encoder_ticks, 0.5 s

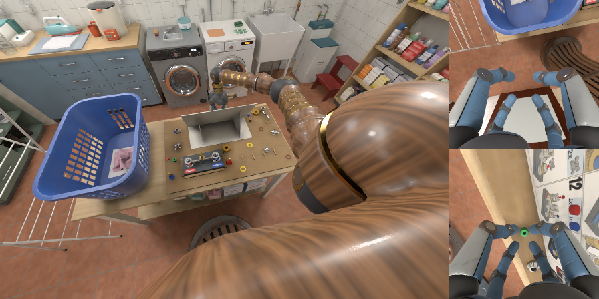R joints 40 73 -97 60 79 -76 -83, 820 -371 865, -1 0 -100, -26 97 0, 38, tips 0 -29 179, 29 0 179, 0 29 179, -29 0 179. L joints 102 101 -65 131 115 -101 144, 386 479 1306, 0 0 -100, 34 -94 0, 60, tips 0 40 178, 40 0 178, 0 -40 179, -40 0 178. Torso joints 416. Base. Head -28 58. Camera 97 -31 1645, 46 -25 -85, -47 -88 0
2503,2880,948,2726,2942,1180,1104,38,0,-29,179,29,0,179,0,29,179,-29,0,179,3208,3196,1312,3543,3360,903,3688,60,0,40,178,40,0,178,0,-40,179,-40,0,178,416,0,0,2048,1729,2711

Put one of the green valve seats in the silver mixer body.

2501,2871,945,2723,2932,1191,1107,38,0,-29,179,28,0,179,0,28,179,-28,0,179,3208,3196,1311,3543,3359,903,3688,60,0,40,178,40,0,179,0,-40,178,-40,0,179,416,0,0,2048,1730,2711
